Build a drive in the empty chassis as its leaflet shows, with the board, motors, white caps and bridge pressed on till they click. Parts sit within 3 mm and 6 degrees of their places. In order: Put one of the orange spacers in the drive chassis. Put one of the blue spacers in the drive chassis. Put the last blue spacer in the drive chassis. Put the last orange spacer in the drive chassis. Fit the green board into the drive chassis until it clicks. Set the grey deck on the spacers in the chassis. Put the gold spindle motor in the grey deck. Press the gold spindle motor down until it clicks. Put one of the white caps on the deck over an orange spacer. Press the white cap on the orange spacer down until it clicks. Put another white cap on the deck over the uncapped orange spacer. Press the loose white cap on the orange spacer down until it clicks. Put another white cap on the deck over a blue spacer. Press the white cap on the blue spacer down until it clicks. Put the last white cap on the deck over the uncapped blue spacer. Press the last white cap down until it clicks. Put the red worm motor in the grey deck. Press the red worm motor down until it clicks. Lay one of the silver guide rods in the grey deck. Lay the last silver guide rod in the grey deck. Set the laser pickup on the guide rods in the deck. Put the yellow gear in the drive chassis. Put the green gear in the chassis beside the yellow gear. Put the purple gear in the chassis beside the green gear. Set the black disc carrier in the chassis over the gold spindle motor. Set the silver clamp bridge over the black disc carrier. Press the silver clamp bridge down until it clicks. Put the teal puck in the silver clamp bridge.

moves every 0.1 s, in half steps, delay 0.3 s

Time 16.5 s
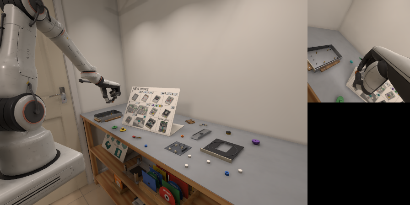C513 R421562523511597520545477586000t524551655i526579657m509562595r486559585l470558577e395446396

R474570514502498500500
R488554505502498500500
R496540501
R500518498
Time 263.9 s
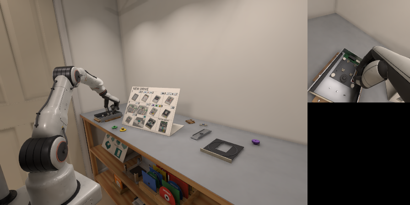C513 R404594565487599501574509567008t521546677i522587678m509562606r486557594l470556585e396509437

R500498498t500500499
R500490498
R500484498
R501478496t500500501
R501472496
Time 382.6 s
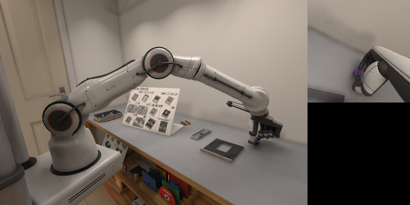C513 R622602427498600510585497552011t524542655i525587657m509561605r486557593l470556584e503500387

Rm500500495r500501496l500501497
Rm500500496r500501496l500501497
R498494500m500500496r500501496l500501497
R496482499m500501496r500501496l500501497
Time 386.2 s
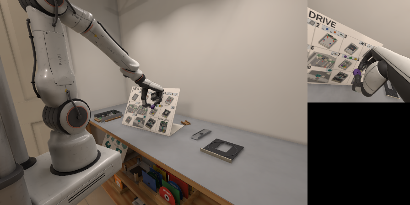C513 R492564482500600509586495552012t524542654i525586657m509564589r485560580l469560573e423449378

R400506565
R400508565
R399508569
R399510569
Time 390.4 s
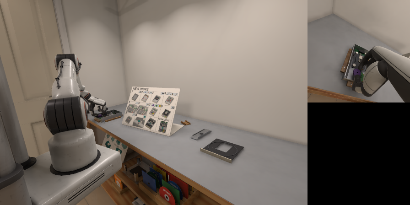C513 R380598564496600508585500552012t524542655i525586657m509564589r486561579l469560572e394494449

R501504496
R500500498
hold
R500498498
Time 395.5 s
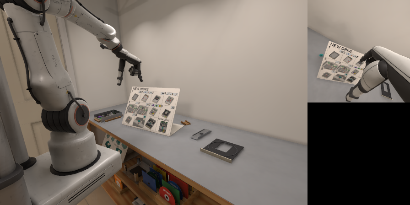C513 R466522488496600508580499560093t521489677i521644678m509562606r486557594l470555585e418451360

R598508426499498496500
R597512428
R597516430
R596522432499498498500
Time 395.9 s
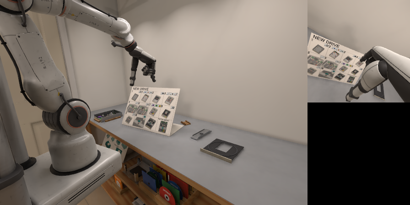C513 R484522475496600507579499562093t521489677i521644678m509562606r486557594l470555585e409452358

R597524430
R596528432499498498500
R596534434
R595540436499498498500
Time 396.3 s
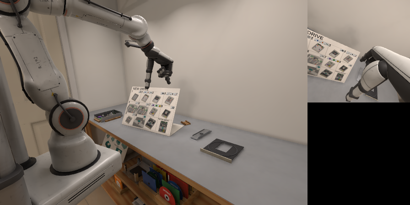C513 R507526458497600508577498564093t521489677i521644678m509562606r486557594l470555585e406452365

R593542438
R590548439
R588554441499498496500
R585560446
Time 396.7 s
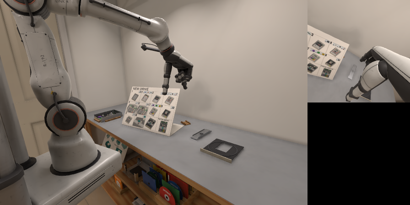C513 R528533444497600508576497565093t521489677i521644678m509562606r486557594l470555585e415449375

R582568448499498498500
R579576451
R573582453
R565590460
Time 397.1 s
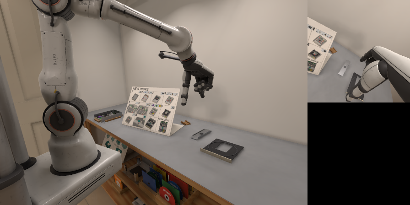C513 R548544432498600508575497566093t521489677i521644678m509562606r486557594l470555585e432450380

R555596466499498496500
R545604474
R536608480
R524600487500500498500
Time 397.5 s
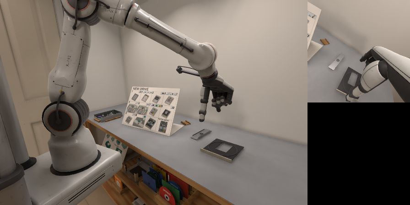C513 R564561421497600507574497567093t521489677i521644678m509562606r486557594l470555585e452454381

R512582495
R502558500
R499540504
R497520503
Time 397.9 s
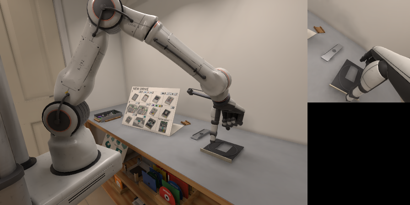C513 R573584416498600507574497567093t521489677i521644678m509562606r486557594l470555585e469462380

hold
hold
hold
hold
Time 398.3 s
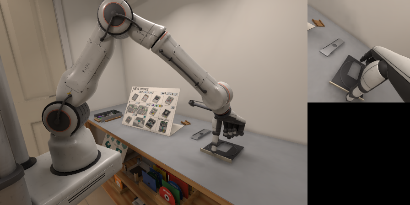C513 R574593416499600507574496567093t521489677i521644678m509562606r486557594l470555585e474465381

R497498503
R495498505
hold
hold
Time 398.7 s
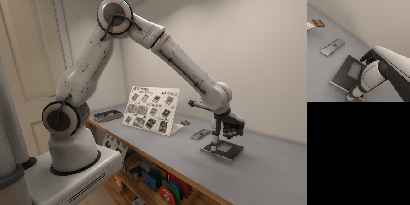C513 R574593416499600507574496567093t521489677i521644678m509562606r486557594l470555585e474465381

R498500500
R497508497
R495518495
R497522495500502500500
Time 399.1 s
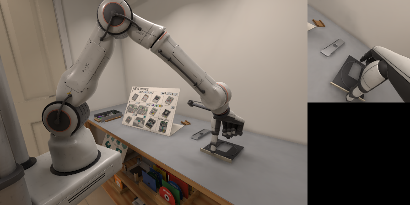C513 R573593417499600507574496567093t521489677i521644678m509562606r486557594l470555585e474465381

R499520498
R498516500
R498512501
hold
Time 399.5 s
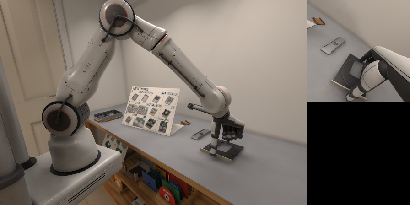C513 R573597416499600507574496567093t521489677i521644678m509562606r486557594l470555585e475466381

hold
R498500500
Rt500502500i500498500
Rt500504500i500495500
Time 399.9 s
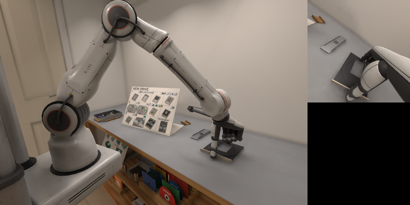C513 R573599416499600507574496567093t521489677i521644678m509562606r486557594l470555585e477467381

Rt500504500i500494500
Rt500504500i500494501
Rt500504500i500494500
Rt500501500i500499500
Rt500503501i500495501m500500499r500500499
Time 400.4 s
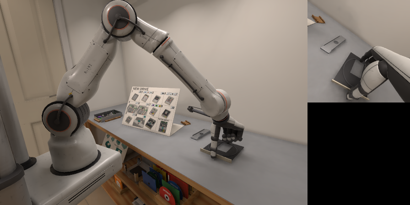C513 R573599416499600508574495567087t521493677i521639678m509562606r486557594l470555585e477467381

Rt500509502i500491502m500500496r500500496l500501497
Rt500512502i501487502m500499495l501500496
Rm500500495r500500496l501501496
Rm500500495r500500496l501501496
Rm500500496r500500496
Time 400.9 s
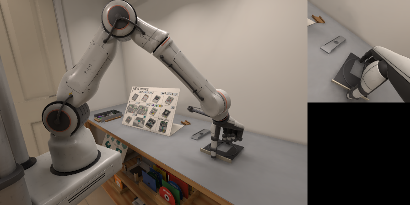C513 R573599416499600507574495567084t521495677i521637678m509562603r486557591l470556583e477467381

Rm500500496r500501496l500501497
R498498500m500500496r500501496l500501497
R498486500m501500496r499501496l500501497
R496470501m501500496r499501496l500501497
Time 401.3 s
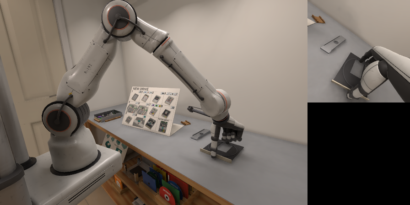C513 R573599416499600507574495567084t521495677i521637678m509562597r486557586l470557578e477467381

R488446505
R477430511m500501497r500502498l500501498
R456416520
R433416533t501511502m500502499r500502499
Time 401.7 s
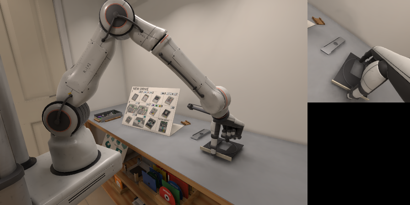C513 R573595416499600507574496567084t521495677i521637678m510562591r486558581l469558574e475466381

R416424544
R407436548
R402448551
R399456554
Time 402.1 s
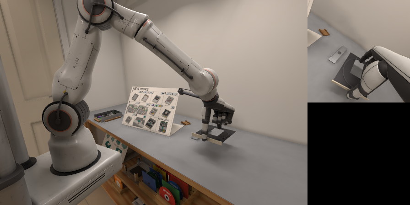C513 R562578421500600507575495567085t521494677i521637678m510564589r486560580l469559572e460457381

R398462558
R395466560
R398472558
R400474559
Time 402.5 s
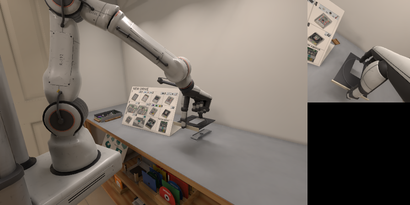C513 R541568432500600507575495566085t522494677i521637678m510564589r486560580l469559572e438450381

R407478556
R413482554
R424486550
R429488547
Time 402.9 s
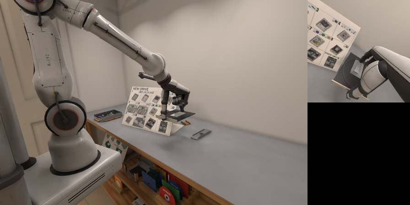C513 R519562444500600507575495566085t522494677i521637678m510564589r486560580l469559572e419449376

R436490544
R438490543
R441492542
R441492542
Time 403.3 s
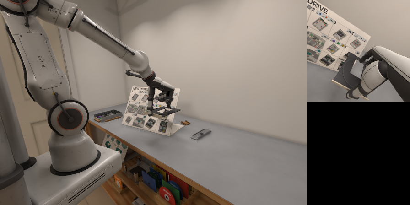C513 R503559454500600506575496566085t522494677i521637678m510564589r486560580l469559572e410451369

R438494545
R438494547
R432494552
R427496557
